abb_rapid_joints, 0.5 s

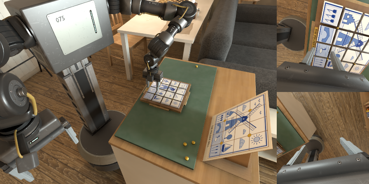R joints 131 43 -129 107 -72 25 148, 498 -359 353, 0 0 -100, 0 -100 0, 110. L joints 79 36 -116 128 -69 -27 104, 344 243 62, 0 0 -100, 97 26 0, 52. Torso joints 760. Base. Camera 788 -327 724, -51 51 -70, 75 66 -7
T_ROB_R: MoveAbsJ [130.9,42.9,-129.3,107.4,-72.5,24.6,148.3], vmax, fine, tool0;
T_ROB_R: g_MoveTo 110.0;
T_ROB_L: MoveAbsJ [78.7,36.3,-115.7,127.7,-68.7,-26.9,103.6], vmax, fine, tool0;
T_ROB_L: g_MoveTo 52.2;
Set_torso [759.6];
Set_base [0.0,0.0,0.0];

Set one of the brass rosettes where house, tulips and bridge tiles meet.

T_ROB_R: MoveAbsJ [130.9,42.9,-129.3,107.4,-72.5,24.6,148.2], vmax, fine, tool0;
T_ROB_L: MoveAbsJ [82.4,54.0,-116.2,122.9,-64.1,-20.8,80.2], vmax, fine, tool0;
T_ROB_L: g_MoveTo 34.1;
